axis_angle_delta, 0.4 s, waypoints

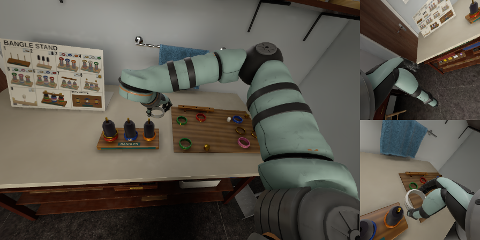R 551 -266 180, 28 0 -96, 7 -100 2, 52, tips 13 9 105, 17 73 105, 3 73 105. L 337 401 306, 0 0 -100, -100 0 0, 81, tips 13 10 103, 18 -89 104, 3 -90 105. Base. Head -37 31. Camera 189 -53 521, 55 -51 -66, -58 -80 14

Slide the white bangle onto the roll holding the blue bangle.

right position: 4.6 7.1 -1.5; rotation: 0.00 0.02 1.00 5.1; gripper: 3.7; thumb: 0.1 1.8 -0.2; index: -0.1 -1.5 -0.1; middle: 0.0 -0.3 0.0
left position: 0.0 0.0 0.0
base: 0.0 0.0 0.0
head: 0.1 0.0
